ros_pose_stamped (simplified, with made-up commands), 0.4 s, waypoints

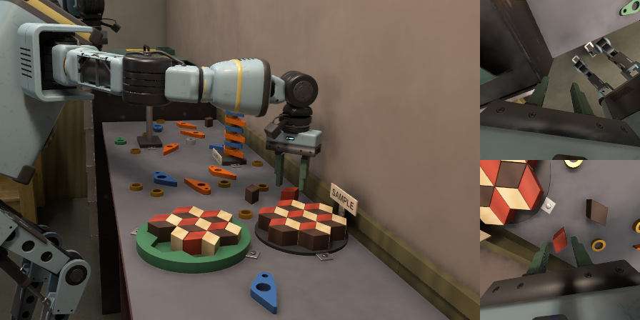R 356 -759 46, 1 -1 -100, -39 92 -1, 43. L 326 140 200, 0 1 -100, -87 -49 -1, 43. Base. Camera -400 -1413 401, 65 70 -30, 75 -66 5
right_pose: {position: {x: 0.3557, y: -0.7590, z: 0.0456}, orientation: {x: -0.198, y: 0.980, z: -0.005, w: 0.002}}
right_gripper: {position: 0.0431}
left_pose: {position: {x: 0.3260, y: 0.1399, z: 0.2005}, orientation: {x: -0.864, y: 0.503, z: 0.000, w: 0.003}}
left_gripper: {position: 0.0431}
base: {forward: 0.0000, left: 0.0000, turn_left: 0.000}

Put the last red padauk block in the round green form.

right_pose: {position: {x: 0.3558, y: -0.7590, z: 0.0380}, orientation: {x: -0.198, y: 0.980, z: -0.005, w: 0.002}}
base: {forward: -0.0001, left: 0.0000, turn_left: 0.000}
